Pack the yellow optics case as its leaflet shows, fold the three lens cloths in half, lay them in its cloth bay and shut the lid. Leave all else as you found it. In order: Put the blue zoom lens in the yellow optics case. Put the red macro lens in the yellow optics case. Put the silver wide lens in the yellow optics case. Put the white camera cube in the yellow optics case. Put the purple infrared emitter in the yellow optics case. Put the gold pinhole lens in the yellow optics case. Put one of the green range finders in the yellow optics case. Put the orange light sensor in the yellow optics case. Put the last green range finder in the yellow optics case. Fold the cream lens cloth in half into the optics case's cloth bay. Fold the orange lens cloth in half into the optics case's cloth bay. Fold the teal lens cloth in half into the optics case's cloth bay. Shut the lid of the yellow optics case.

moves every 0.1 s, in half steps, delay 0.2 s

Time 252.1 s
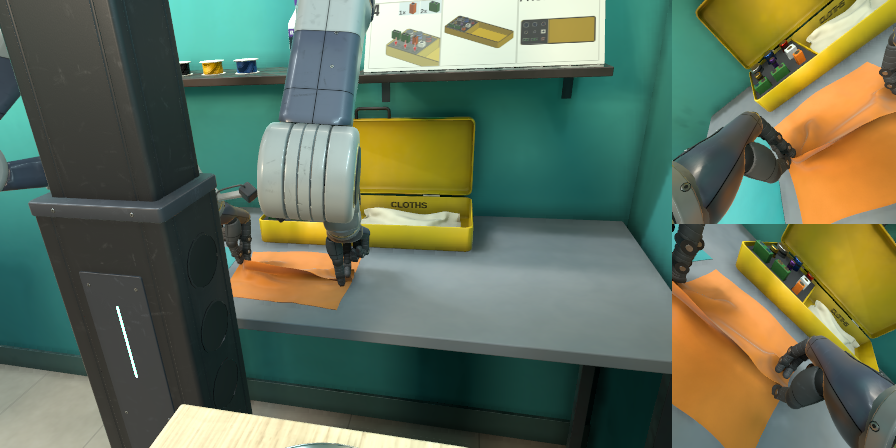C524 R497622458500600500510500599016t515530625i524561625m506560625r490540566l478539560e494540360 L447616471507600499476501403000t512460622i524454624m506449622r490457556l478458551e381543396

R501500502i500495500m500495500
R500500500i500495500m500495500
Ri500495500m500495500
R499502498i500494500m500495500
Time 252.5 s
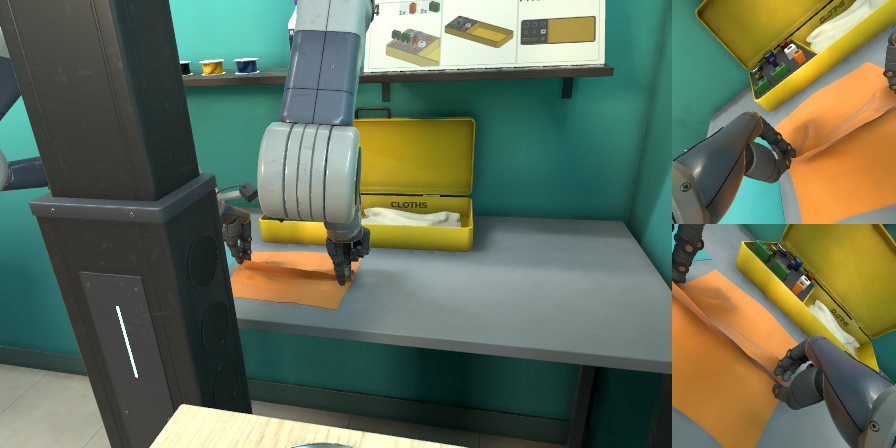C524 R497622458500600500510499599008t515531624i524555626m506554626r490540566l478539560e494540360 L447616472506600499476501403000t512460622i524454624m506449622r490457556l478458551e381543396

R499504498i499494499m500494499
Rt500503500i499498499m500498499
R499506498t501510497i498496498m500496497r500500499l501500499
Rt502517495i498494497m499493496r500500497l501500497
